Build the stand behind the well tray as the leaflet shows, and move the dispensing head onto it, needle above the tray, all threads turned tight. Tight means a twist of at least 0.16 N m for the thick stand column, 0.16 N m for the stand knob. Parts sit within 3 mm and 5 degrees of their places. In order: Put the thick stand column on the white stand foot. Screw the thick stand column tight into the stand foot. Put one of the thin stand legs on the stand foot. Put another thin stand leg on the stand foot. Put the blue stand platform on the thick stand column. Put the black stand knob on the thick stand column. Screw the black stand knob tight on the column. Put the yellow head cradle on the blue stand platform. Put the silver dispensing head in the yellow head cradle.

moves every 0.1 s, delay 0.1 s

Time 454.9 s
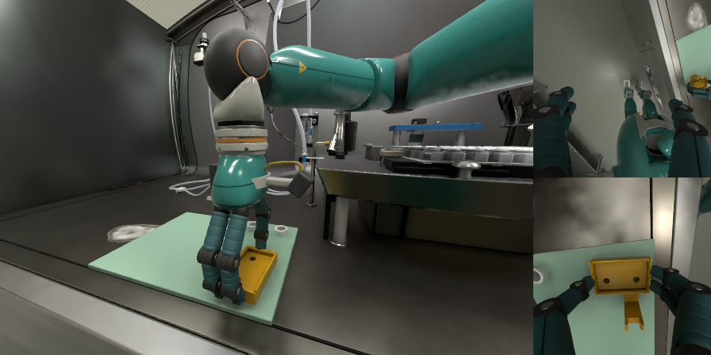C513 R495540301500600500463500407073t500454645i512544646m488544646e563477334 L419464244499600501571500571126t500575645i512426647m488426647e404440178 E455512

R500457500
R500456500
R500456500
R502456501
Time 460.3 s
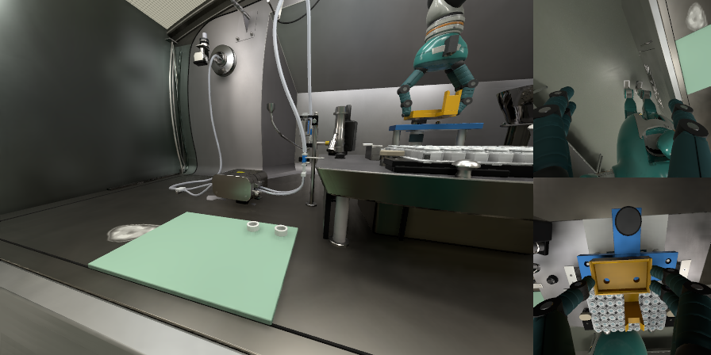C513 R598485360500600500596500470073t500454645i512544646m488544646e614430287 L419463244499600501571500571126t500575645i512426647m488426647e403440178 E455512

R497507500503502499500
R498508499
R500507500
R502505500500497500500
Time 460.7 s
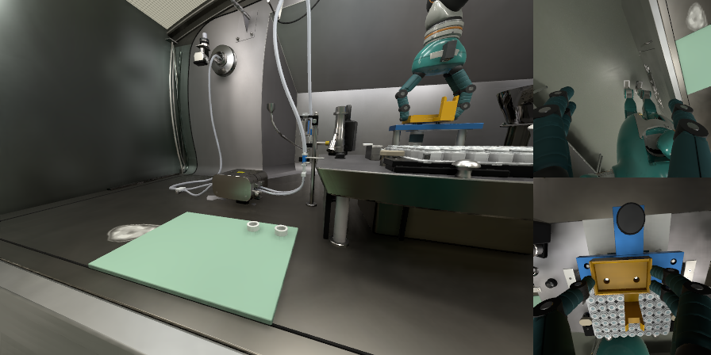C513 R598489360501600502595500469073t500454645i512544646m488544646e614429286 L419463244499600501571500571126t500575645i512426647m488426647e403440178 E455512

R503503499500495500500
R504501497500493500500
R505501497500493500500
hold
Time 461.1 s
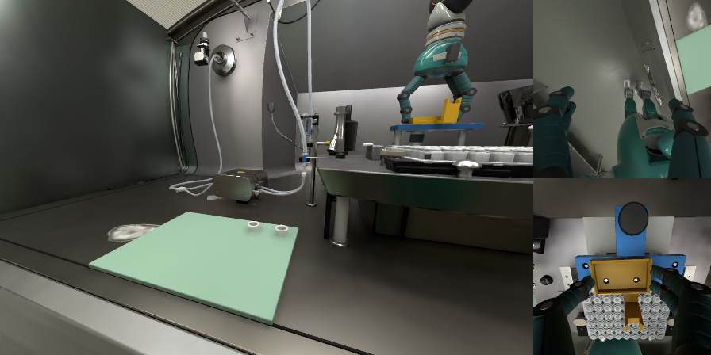C513 R599489360500600503597501477073t500453645i512544646m488543646e615430285 L419463244499600501571500571126t500575645i512426647m488426647e404440178 E455512

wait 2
R503500499t500517499i500486499m500487499
R503499499t500501500i500500501m500499500
Rt500499500i500502500m500502500
R502496499t500499500i500503500m500503500
